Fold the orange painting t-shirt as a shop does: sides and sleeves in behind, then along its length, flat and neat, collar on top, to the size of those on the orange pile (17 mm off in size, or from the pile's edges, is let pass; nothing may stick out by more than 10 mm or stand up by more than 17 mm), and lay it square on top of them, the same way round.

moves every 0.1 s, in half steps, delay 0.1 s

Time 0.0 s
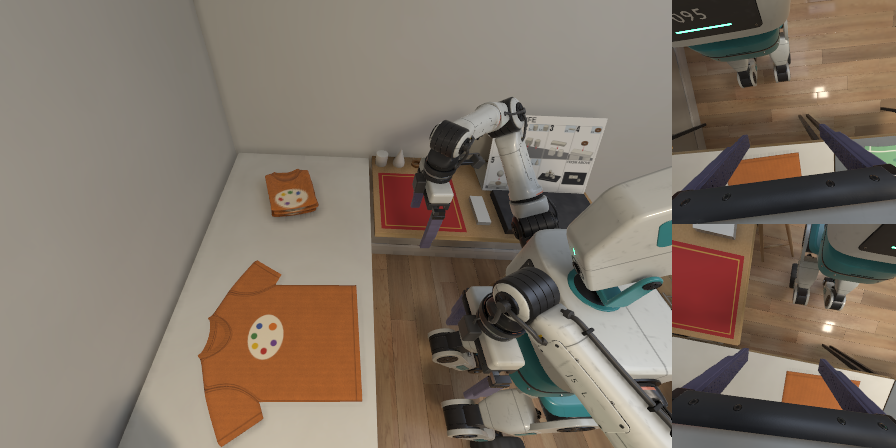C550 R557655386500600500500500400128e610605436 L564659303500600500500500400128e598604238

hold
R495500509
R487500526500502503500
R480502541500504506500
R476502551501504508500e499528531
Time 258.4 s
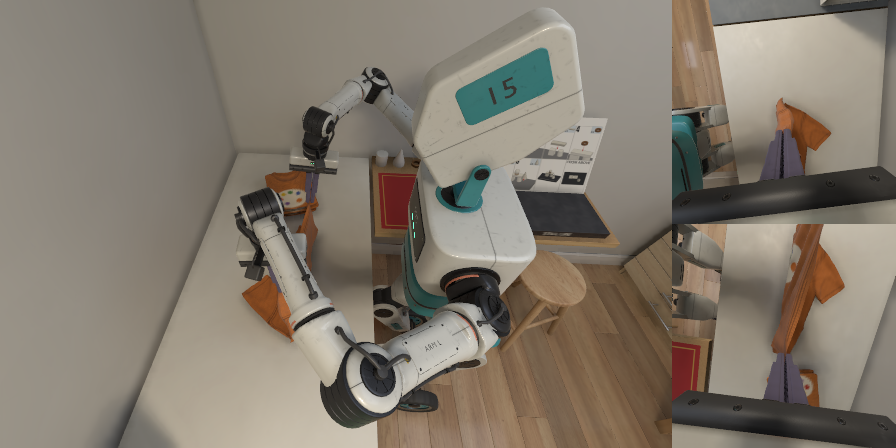C550 R480666422487599499401487500002e528608486 L470657341500600500400500498002e508605279

R455424500501500517500 L474418493500498527500e524468497
R453422501501500520500 L468418493500498527500e521470500
R452420500500500521500 L464418492500498527500e520470504
R449420500500500521500 L461420492500498527500
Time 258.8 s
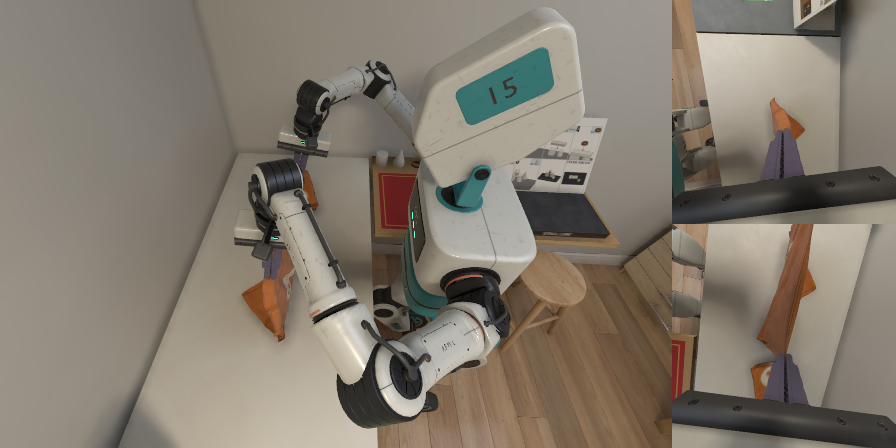C550 R469646422473596500404473500002e529600481 L464636339477597500403477497002e515596278

R448424499500500521500 L457422494500498527500
R448428499500500521500 L454426494500498527500
R446434500501500523500 L453432496500500527500
R446438500501502523500 L453438496502500525500
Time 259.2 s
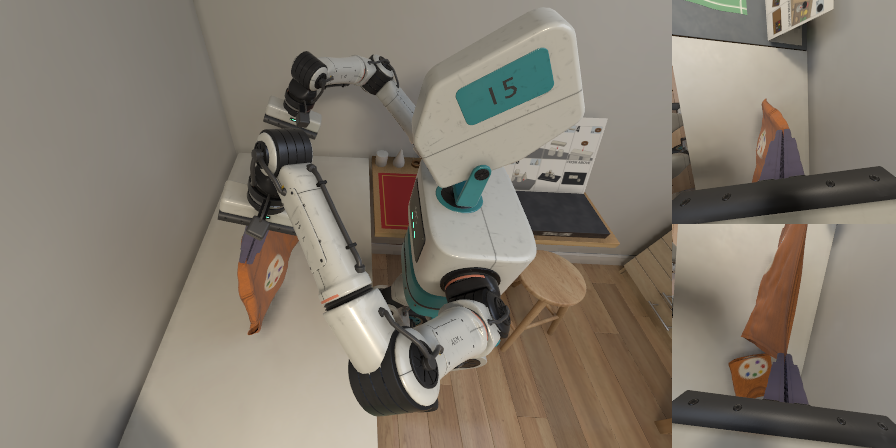C550 R459631422460592499408460500002e529597477 L456621338460592500408460495002e517593280

R446444500500500521500 L453444496500500524500e510484506
R443450501500500521500 L453448496500500524500e510484506
R443454501500500521500 L453454499501500523500
R443458501501500520500 L450458499500500521500
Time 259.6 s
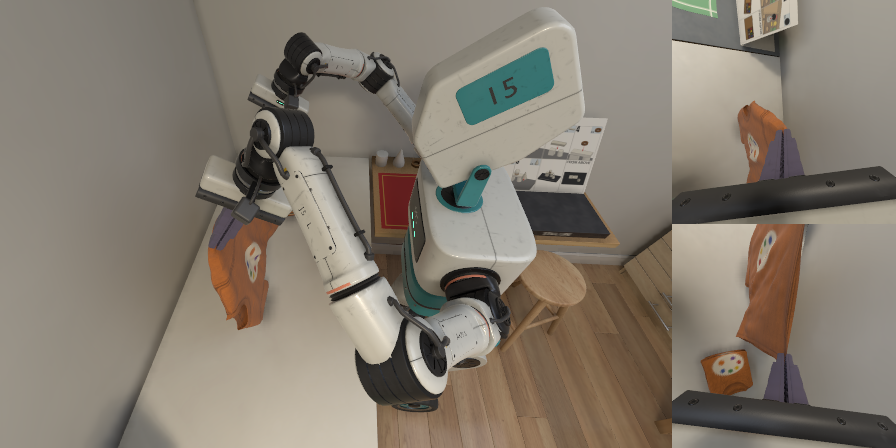C550 R447619422446584500416446500002e528594473 L445608337444583500417444495002e518589282

R443462501501500520500 L449460497500500521500
R445466502500500518500 L449464497501500520500
R446470500500500518500 L450466499500500518500
R448472499500500518500 L450470499500500518500
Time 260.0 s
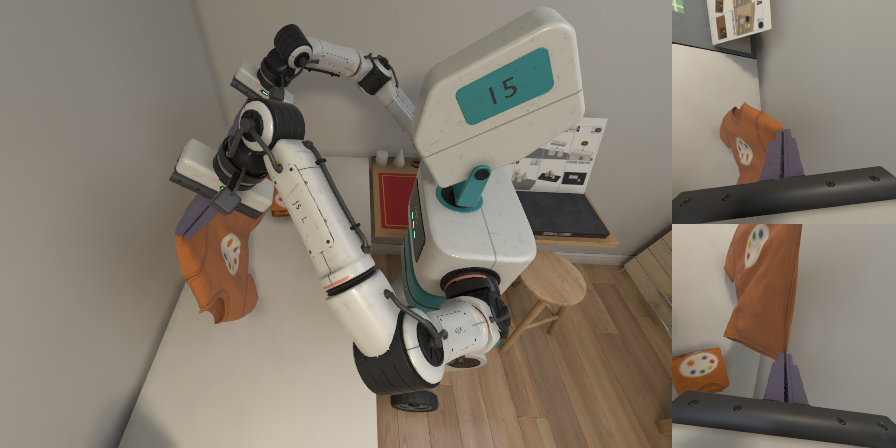C550 R433609422434575500425434500002e525593468 L433599336431573500427431495002e517589285

R452474500501500517500 L453474499500500516500
R455476500500500516500 L456478498501500514500e496498510
R457480500500500516500e497498489 L459480501501500514500e498498509
R460484502501500514500 L463480499499500513500e495500509
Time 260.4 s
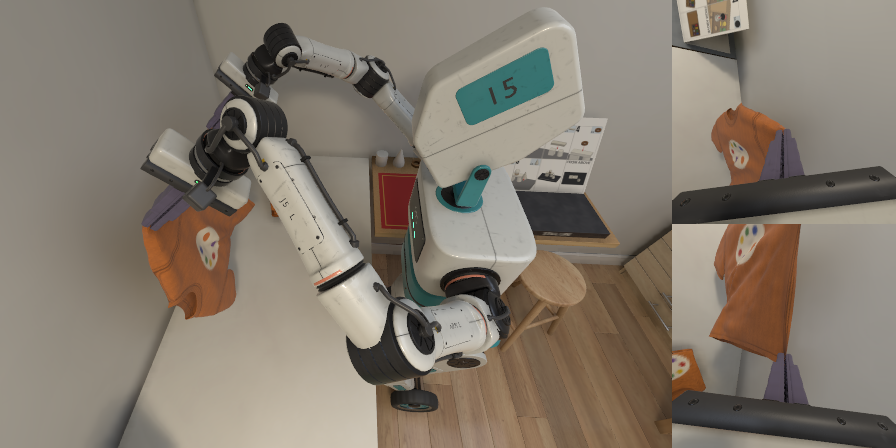C550 R423604421427568500432427500002e523593465 L423594336425566500434425495002e516589287

R465484501501500511500 L466486499499500510500
R469488499499500510500 L470488500501500508500
R483494498 L483492498
hold
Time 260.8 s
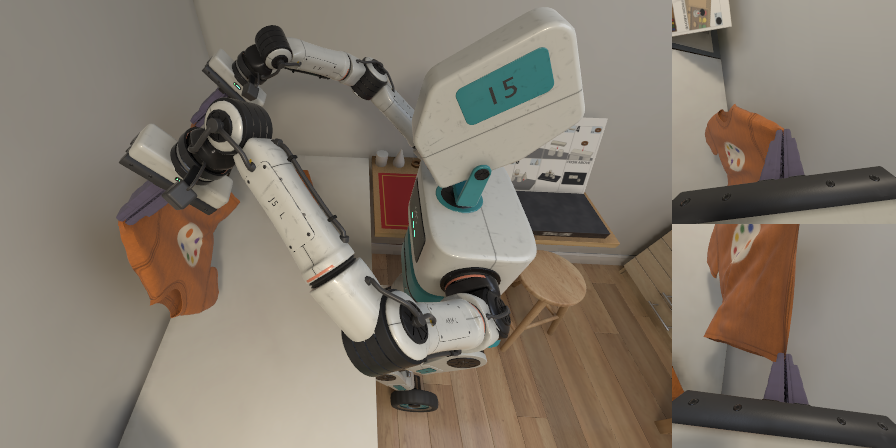C550 R415601421421561500439421500002e522593462 L415590336420559500441420495002e514589290

R501498501
L500500500
hold
hold
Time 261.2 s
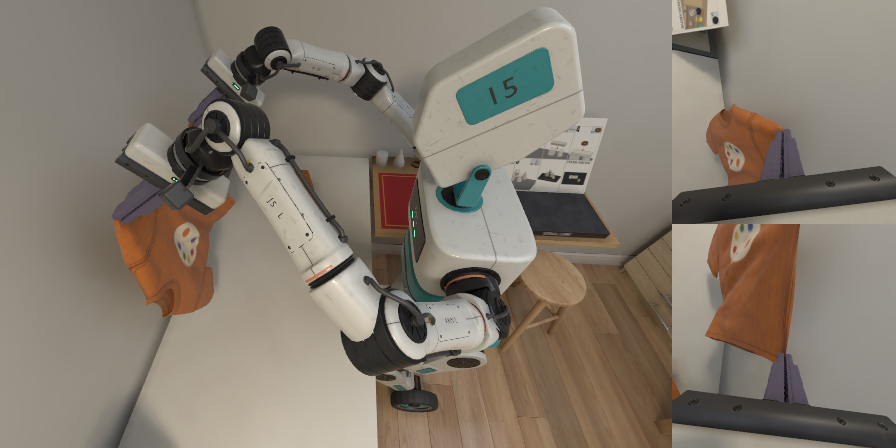C550 R415601422420561500439420500002e522593463 L415590336419559500441419495002e514589290

hold
hold
hold
hold
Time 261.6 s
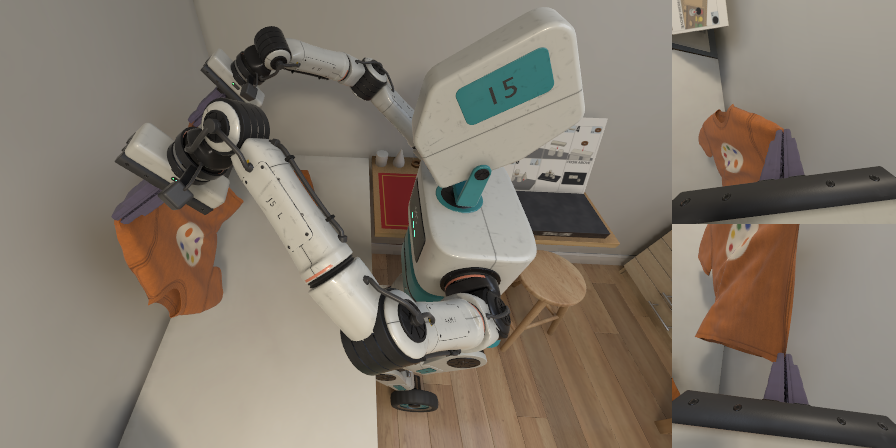C550 R415601422421561500439421500002e522593463 L415590336419559500441419495002e514589290

hold
hold
hold
hold
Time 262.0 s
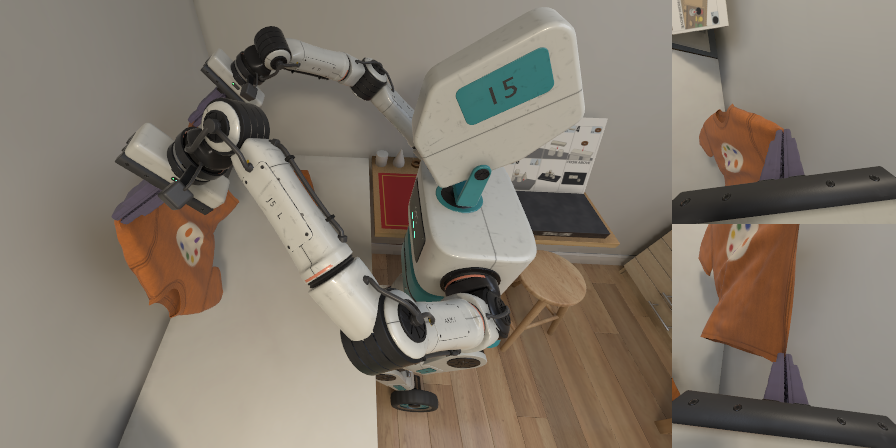C550 R415601422421561500439421500002e522593463 L415590336419559500441419495002e514589290

hold
hold
hold
hold
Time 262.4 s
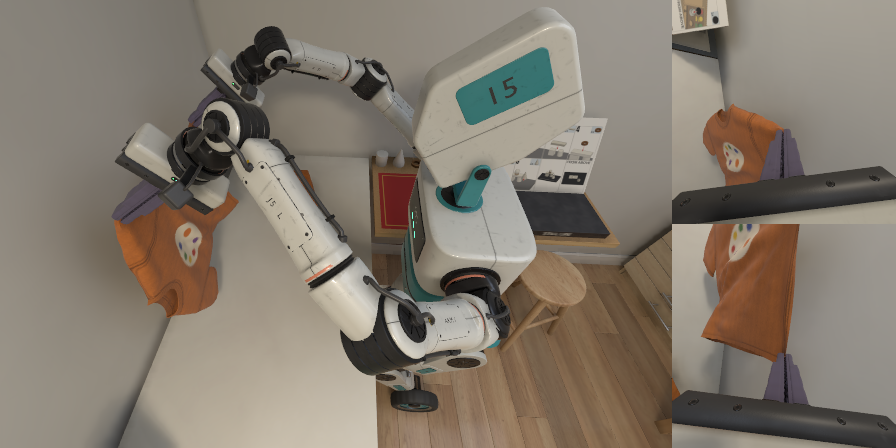C550 R415601422421561500439421500002e522593463 L415590336419559500441419495002e514589290

hold
hold
hold
hold
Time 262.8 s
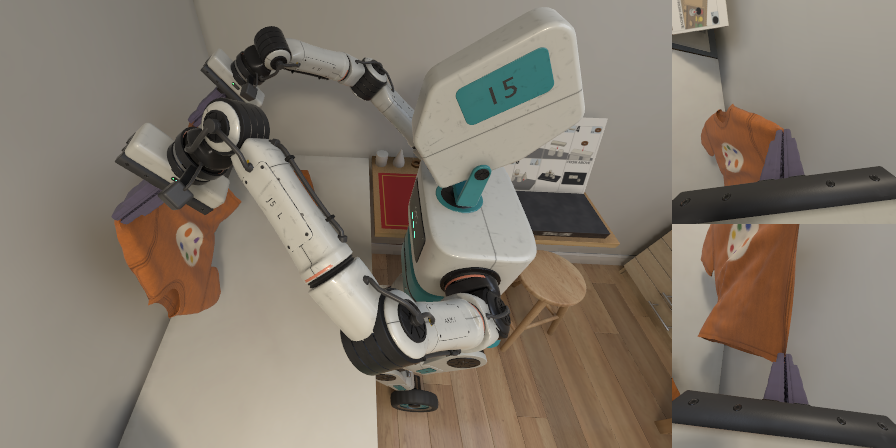C550 R415601422421561500439421500002e522593463 L415590336419559500441419495002e514589290

hold
hold
hold
hold
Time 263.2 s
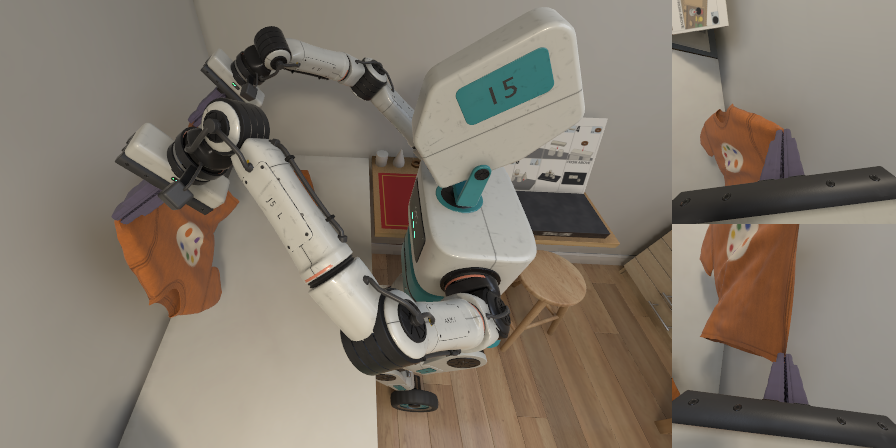C550 R415601422421561500439421500002e522593463 L415590336419559500441419495002e514589290

hold
hold
hold
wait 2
R490500499500500503500 L490500499500500503500
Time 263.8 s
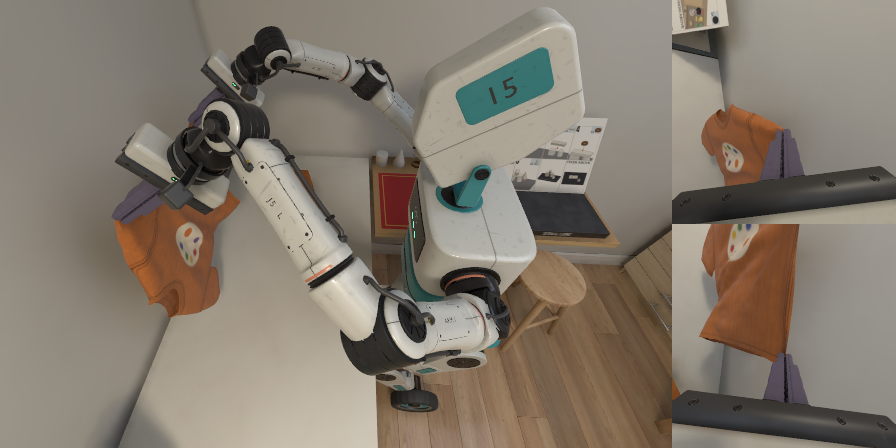C550 R415601422421561500439421500002e522593463 L415590336419559500441419495002e514589290

R479500500500500506500 L479500500500500506500
R472502499500500506500 L473502500500498506500
R470504500500500506500 L470502500500500506500
R469504502500502506500 L469504502500500506500
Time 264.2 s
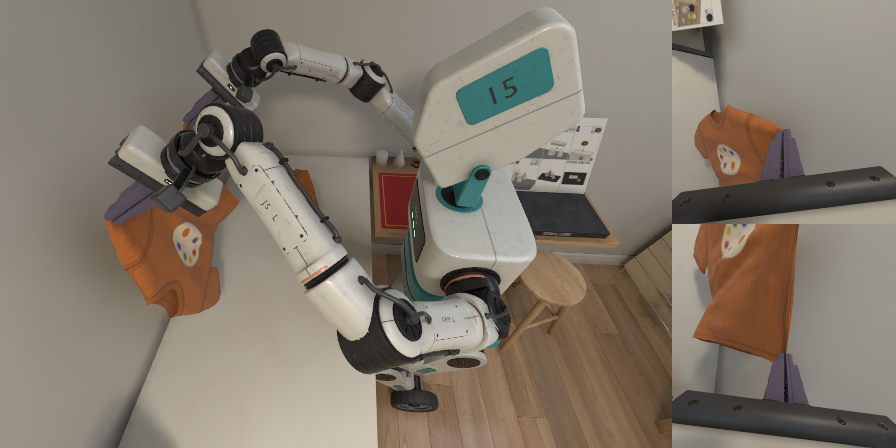C550 R411601421419559500441419500002e520594461 L411590336418557500443418495002e513590291

R467506501500500506500 L467506501500500506500
R463512499500500506500 L465512501499500504500
R465518501 L465518501500500506500
R484520500 L484522500500500503500
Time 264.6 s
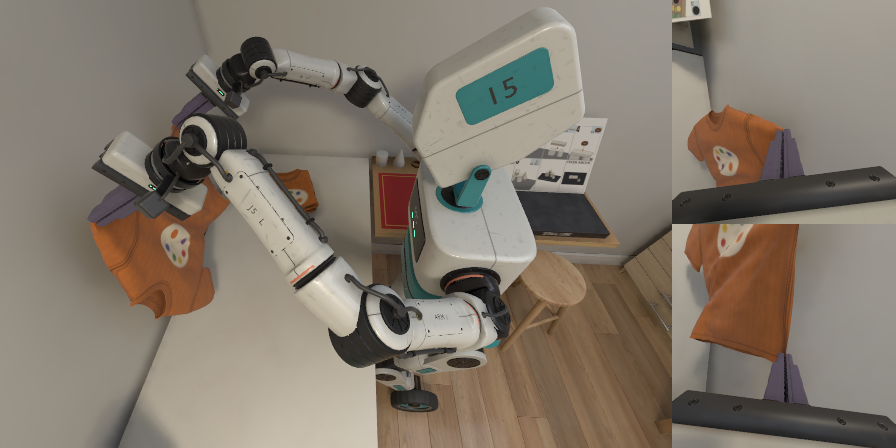C550 R404603421417556500444417500002e517597458 L404592336416554500446416495002e510592293

R510518501500500500500 L510520498500500497500
R536516502498500496500 L535516499500500494500e513494479
R550518501498500490500 L550516501499500492500e517490475
R549522498499500489500 L549520498499500489500e514494478
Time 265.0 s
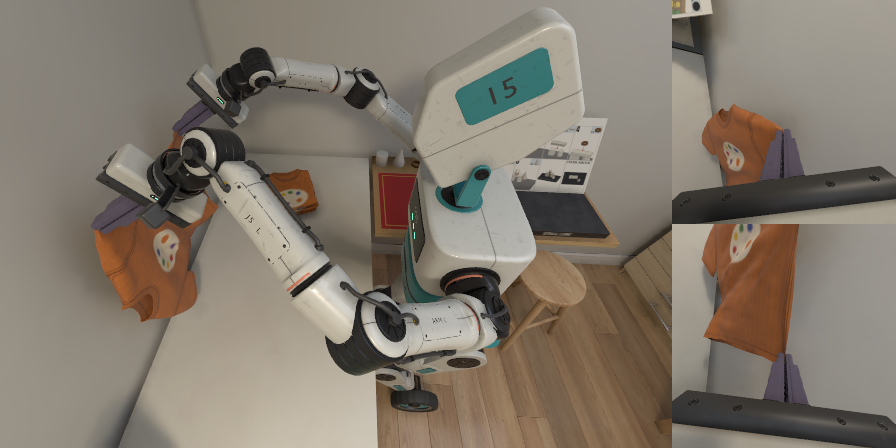C550 R405607421417556500444417500002e518598461 L405596336416555500445416495002e510593290

R542524497501500487500 L544526499501500487500
R537530501501500487500 L540530498501500487500
R535532499499500489500 L537532501501500487500
R534534501499500489500 L535534499499500489500
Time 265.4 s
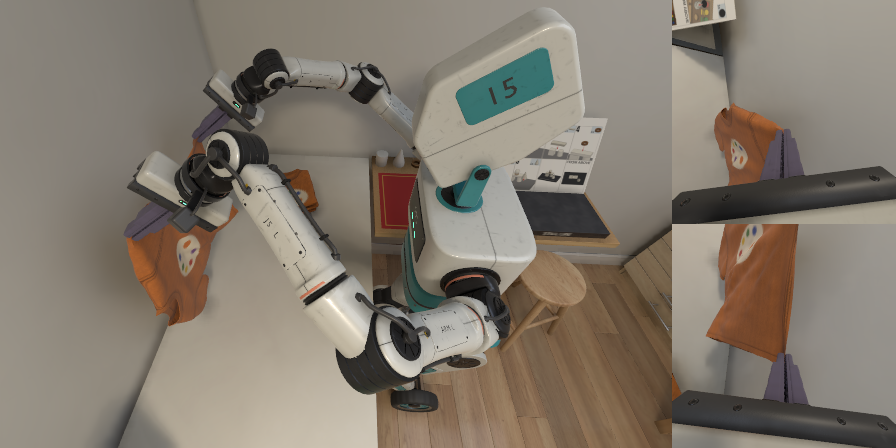C550 R415613421423564500436423500002e521598467 L416603336422563500438422495002e513593284

R533534499501500487500 L533536499499500489500
R531536501501500487500 L533536499501500487500
R531536498501500487500 L533534499501500487500
R530534500499500489500 L531532498499500489500
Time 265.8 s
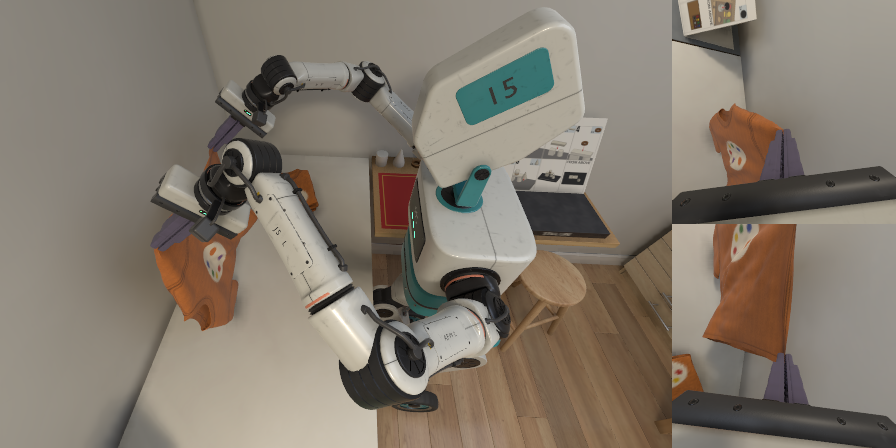C550 R423621421429570500430429500002e522599470 L424611336428569500431428495002e514595281

R528530501499500489500 L531530498499500489500
R527528500499500489500 L528528501499500489500
R525528498499500489500 L528528501499500489500e504496496
R523526501501500490500 L527526500499500489500
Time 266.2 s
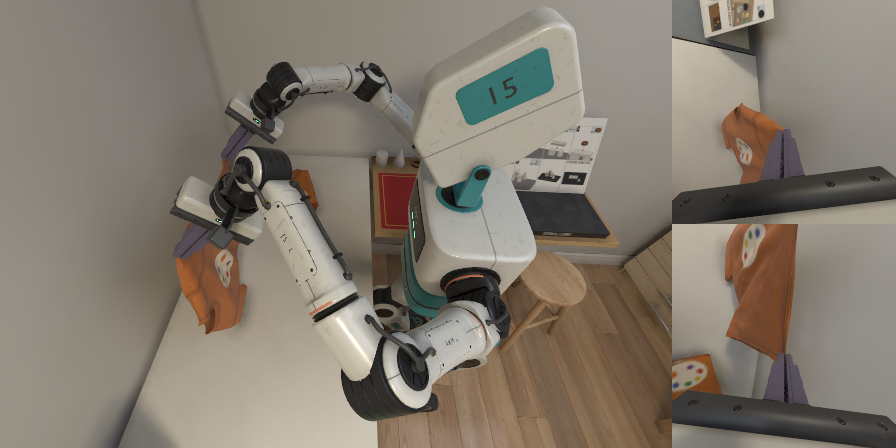C550 R428627421434575500425434500002e523600472 L430616336433574500426433495002e514596279

R521524500499500492500 L524522500499500489500
R520522499499500492500 L521520500501500490500
R518522500501500493500 L520520499499500492500
R516518500501500493500 L520518499499500492500
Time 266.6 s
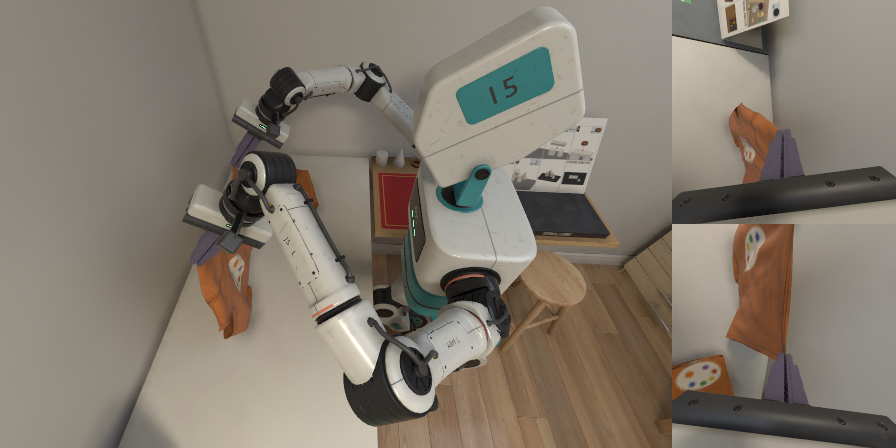C550 R433633421439580500420439500002e523601474 L435622336439579500421439495002e515596278

R513516501500500494500 L516514500501500493500
R508510499498500496500 L508508499
R503504500500500497500 L503504500500500497500
L500500500
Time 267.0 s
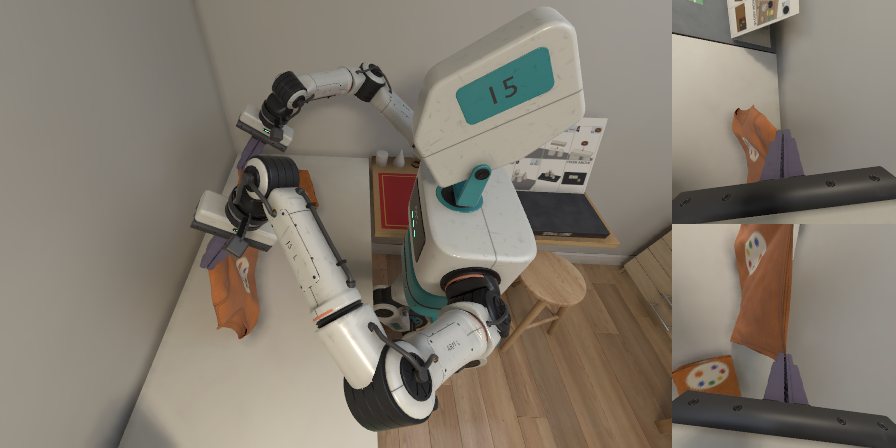C550 R436636421443582500418443500002e523601475 L438625336442582500418442495002e515597277

hold
hold
hold
hold
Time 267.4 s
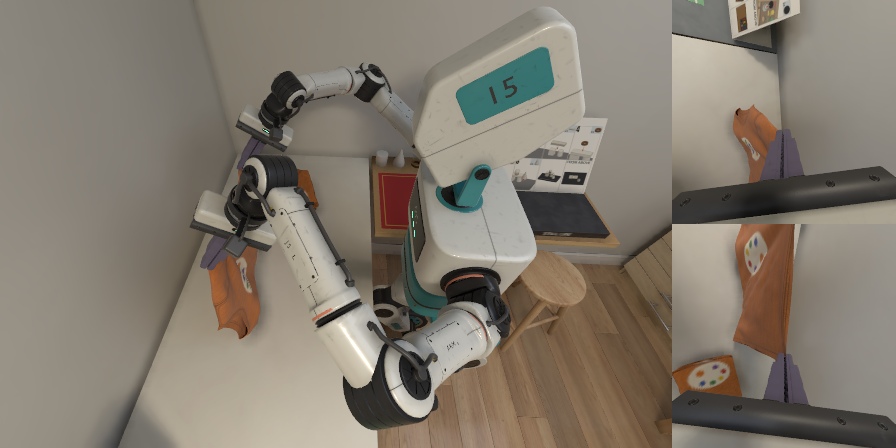C550 R436636421443582500418443500002e523601475 L438625336443582500418443495002e515597277

hold
hold
hold
hold
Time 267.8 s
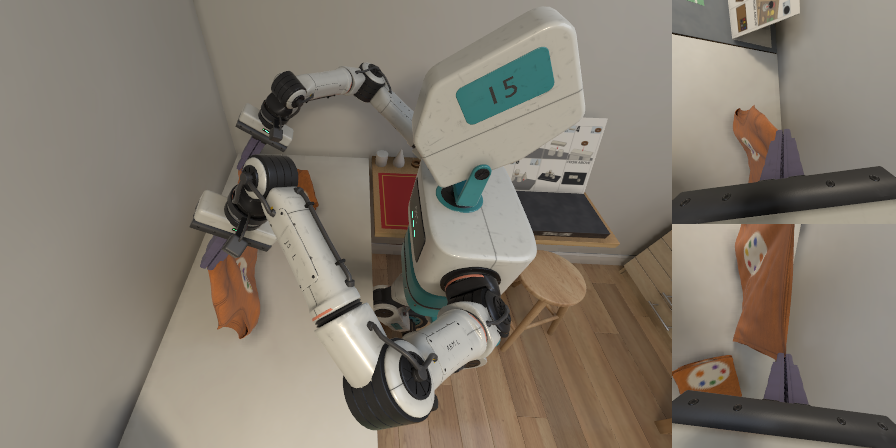C550 R436636421443582500418443500002e523601475 L438625336443582500418443495002e515597277

hold
hold
hold
hold
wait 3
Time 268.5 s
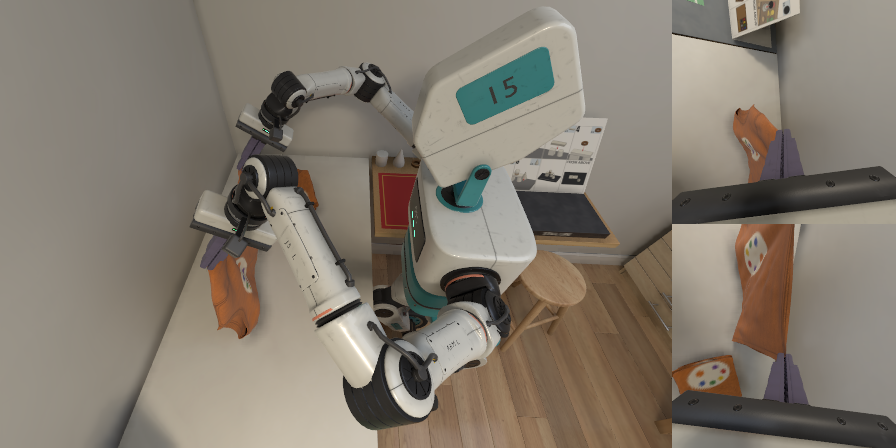C550 R436636421443582500418443500002e523601475 L438625336443582500418443495002e515597277

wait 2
R544508499499500492500 L520514502500500494500
R589518499500500484500 L540532503499500489500
R605530499500500482500e530494532 L558544504499500483500
R602544500500500476500e526500528 L570554503500500479500
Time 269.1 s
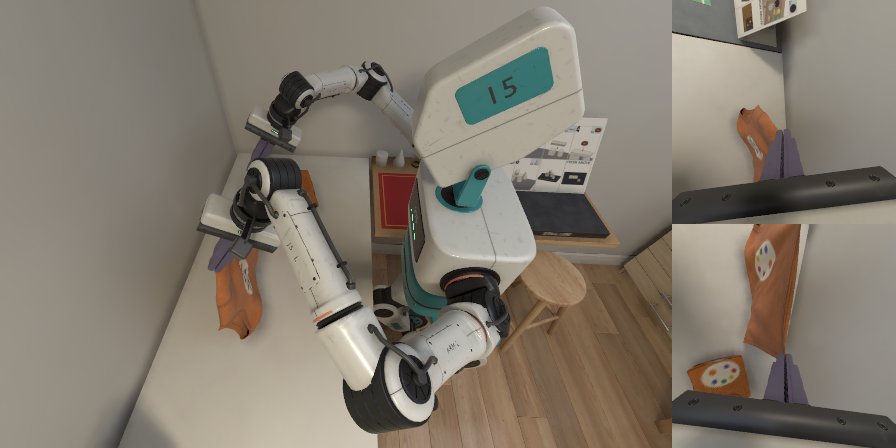C550 R445638421447585500415447500002e526601478 L442628336446584500416446495002e515598276

R594560500500500473500e516510525 L571562501500498476500
R586568499500500473500e510516522 L571568501500500476500
R582574501500500473500 L574570501500500476500
R581576499500500476500 L575572500500500476500e503516484
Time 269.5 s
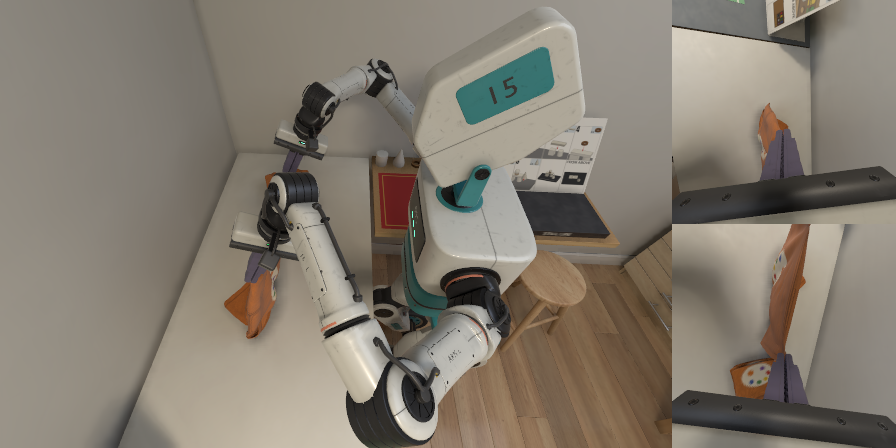C550 R466650421462593500407462500002e530603484 L458641337460592500408460495002e516601272

R576576498500500476500 L574572501500500476500e503514484
R575576500500500476500 L575570503500500476500
R574576498500500476500 L572570503500500476500
R571576499500500476500 L570570503500500476500
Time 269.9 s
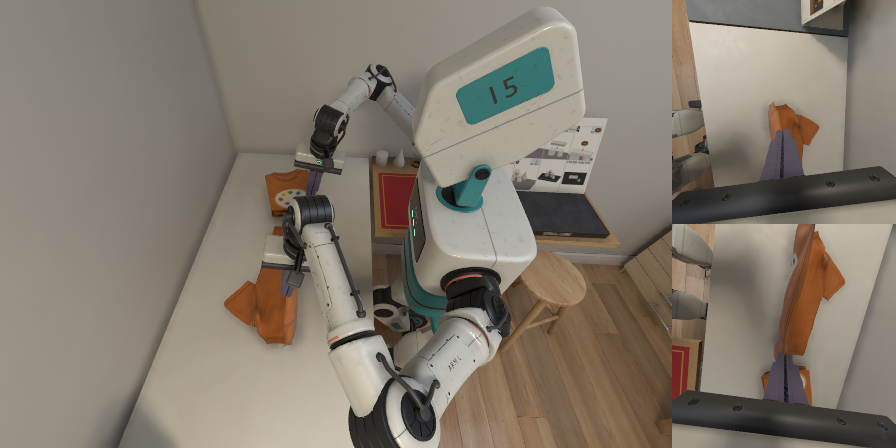C550 R483667421479598500402479500002e531608488 L475658337477597500403477495002e516605268

R568574499500500476500 L570566503500500476500
R567572500500500476500e498526509 L568564502500500476500e495520493
R559570499499500477500e495526506 L562560502500500476500e496518496
R551566500499500477500e490532505 L557554502500500476500
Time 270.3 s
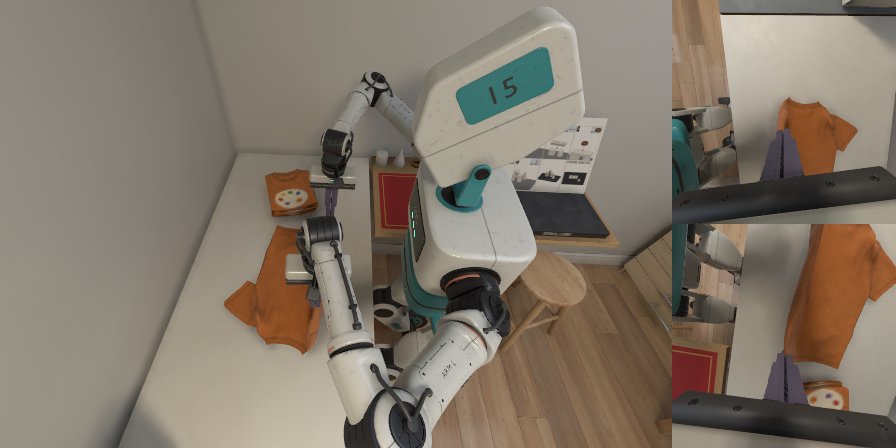C550 R499684421497600500400497500002e530614490 L490673338494600500400494495002e515610266

R544560502500500479500e489528501 L550546501500500479500
R538554499500500482500e490524502 L544536502502500480500
R531544498499500486500 L536528502500500482500
R521536500499500489500 L527522503499500486500
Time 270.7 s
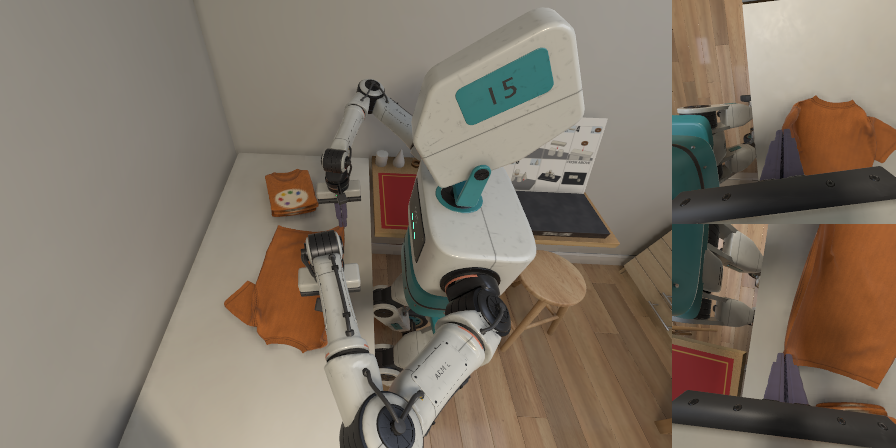C550 R509698421513599500401513500002e527621491 L502683339511599500401511495002e514614266

R513528501499500492500 L519514503499500492500
R508518499 L514510502501500493500
R506508500
hold
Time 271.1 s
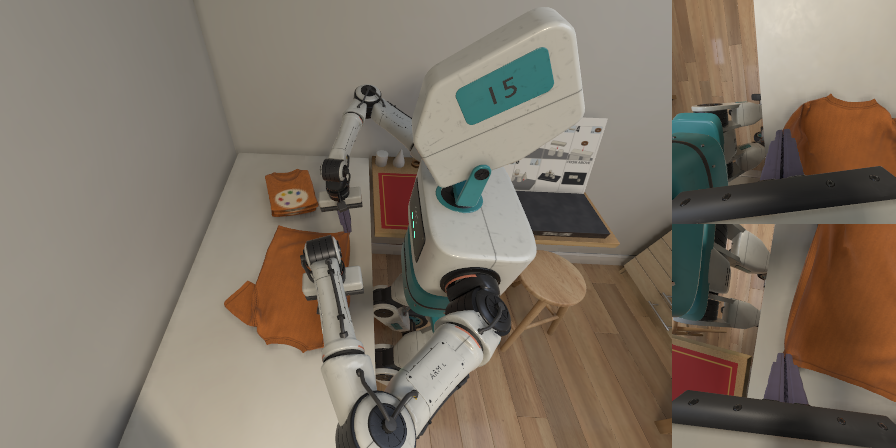C550 R513704421519598500402519500002e526624490 L507687339519598500402519495002e512617266

hold
hold
R500500500
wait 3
R499500501498500496500 L492498503499502499500
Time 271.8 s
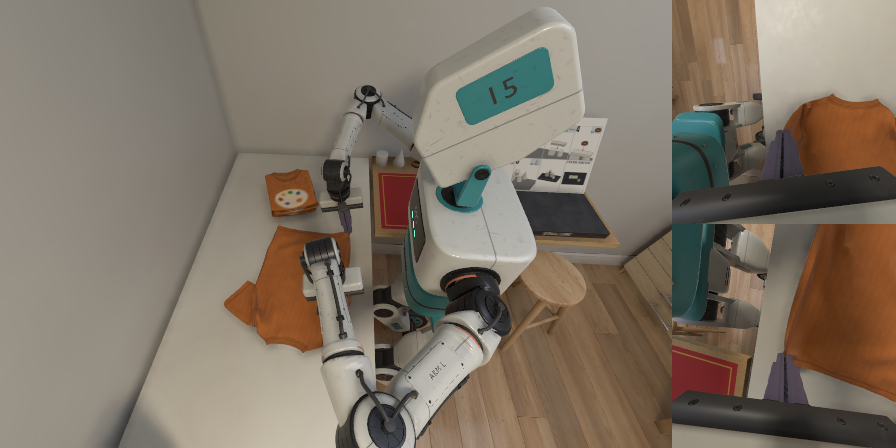C550 R513704421519598500402519500002e526624491 L507687339519598500402519495002e512617266

R497500503497502495500 L483496507497504497500
R496502504495504493500 L476496508497506495500
R496502504497504492500 L474496509495506493500
R495502503497504492500 L469496510495506493500
